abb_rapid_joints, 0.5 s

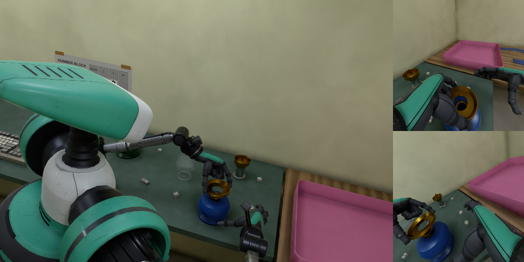R joints 39 49 -51 107 -119 24 -116, 527 -36 93, 1 86 -50, 100 -2 -1, 96, tips 15 -36 106, 21 130 107, 4 130 108, -13 131 105, -30 123 86. L joints 38 41 -32 109 61 -61 40, 528 80 128, -9 -57 -81, -98 18 -2, 59, tips 15 5 125, 14 -95 126, 7 -45 63, -10 -43 56, -22 -42 51. Torso joints 245. Base. Camera -111 -606 868, 52 70 -49, 83 -55 11
T_ROB_R: MoveAbsJ [39.1,48.9,-51.4,106.9,-119.2,24.1,-116.1], vmax, fine, tool0;
T_ROB_R: g_MoveTo 96.0;
T_ROB_R: Set_thumb [14.9,-36.2,106.1];
T_ROB_R: Set_index [21.1,129.8,106.7];
T_ROB_R: Set_middle [3.8,130.4,107.8];
T_ROB_R: Set_ring [-12.7,130.9,104.5];
T_ROB_R: Set_little [-30.1,123.3,85.5];
T_ROB_L: MoveAbsJ [38.2,41.0,-31.7,109.0,60.7,-60.7,39.7], vmax, fine, tool0;
T_ROB_L: g_MoveTo 59.4;
T_ROB_L: Set_thumb [15.1,4.8,124.8];
T_ROB_L: Set_index [14.2,-94.7,125.8];
T_ROB_L: Set_middle [6.5,-44.6,62.9];
T_ROB_L: Set_ring [-10.4,-42.6,55.9];
T_ROB_L: Set_little [-22.1,-42.1,50.8];
Set_torso [245.4];
Set_base [0.0,0.0,0.0];

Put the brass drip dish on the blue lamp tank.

T_ROB_R: Set_thumb [14.8,-36.1,106.1];
T_ROB_R: Set_index [21.0,129.9,107.1];
T_ROB_R: Set_middle [3.9,130.4,107.8];
T_ROB_R: Set_ring [-12.6,131.1,104.4];
T_ROB_R: Set_little [-30.6,125.2,82.9];
T_ROB_L: MoveAbsJ [37.4,41.1,-31.8,109.3,60.0,-60.0,39.9], vmax, fine, tool0;
T_ROB_L: g_MoveTo 44.3;
T_ROB_L: Set_thumb [15.4,-15.9,127.3];
T_ROB_L: Set_index [15.7,-74.5,126.7];
T_ROB_L: Set_middle [6.5,-44.6,62.8];
T_ROB_L: Set_ring [-10.6,-42.8,55.8];
T_ROB_L: Set_little [-21.7,-42.1,50.7];
